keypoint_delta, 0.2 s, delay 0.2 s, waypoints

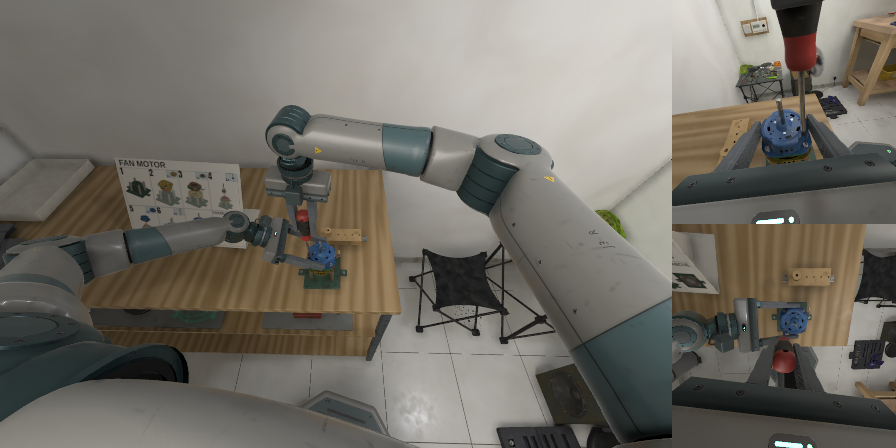R -77 508 406, 0 100 0, 99 0 -17, 31. L -45 670 431, 88 47 -2, -2 0 -100, 83. Base. Head 16 51. Camera 1643, 0 78 63, 100 0 0

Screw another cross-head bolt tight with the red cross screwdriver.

R500495532537501476463501524 L500500500499500509500501489 B500500500 E501500
